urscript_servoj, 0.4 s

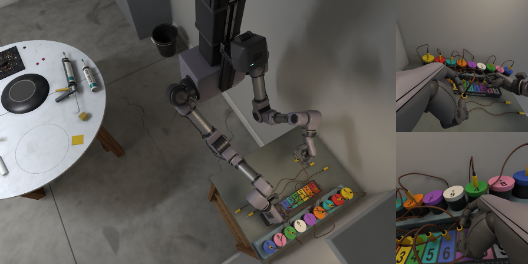R joints 44 -16 58 10 -56 39, 736 -10 64, 12 73 -68, 95 -27 -12, 0, tips 14 35 108, 22 56 110, 5 45 63, -12 43 56, -28 40 51. L joints 29 -3 120 23 -103 47, 561 146 206, 9 -71 -70, -96 -24 12, 0, tips 15 -35 108, 22 -56 110, 5 -45 63, -12 -43 56, -28 -41 51. Torso joints 513. Base. Camera 600 -434 1367, -33 19 -92, 51 86 -1
servoj([0.7667, -0.2806, 1.0204, 0.1831, -0.9690, 0.6819]) # right
rq_move(254) # right
set_thumb([0.014, 0.035, 0.108]) # right
set_index([0.022, 0.056, 0.110]) # right
set_middle([0.005, 0.045, 0.063]) # right
set_ring([-0.012, 0.043, 0.056]) # right
set_little([-0.028, 0.040, 0.051]) # right
servoj([0.5054, -0.0511, 2.0993, 0.3943, -1.7938, 0.8244]) # left
rq_move(254) # left
set_thumb([0.015, -0.035, 0.108]) # left
set_index([0.022, -0.056, 0.110]) # left
set_middle([0.005, -0.045, 0.063]) # left
set_ring([-0.012, -0.043, 0.056]) # left
set_little([-0.028, -0.041, 0.051]) # left
set_torso([0.513])
set_base([0.000, 0.000, 0.0000])

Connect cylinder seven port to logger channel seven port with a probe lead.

servoj([0.7587, -0.2804, 1.0190, 0.1849, -0.9609, 0.6777]) # right
rq_move(255) # right
set_thumb([0.020, 0.062, 0.090]) # right
set_index([0.020, 0.032, 0.091]) # right
set_little([-0.027, 0.040, 0.051]) # right
servoj([0.5049, -0.0513, 2.1007, 0.3943, -1.7948, 0.8248]) # left
rq_move(255) # left
set_thumb([0.017, -0.042, 0.105]) # left
set_index([0.021, -0.049, 0.106]) # left
set_base([0.000, 0.000, 0.0001])
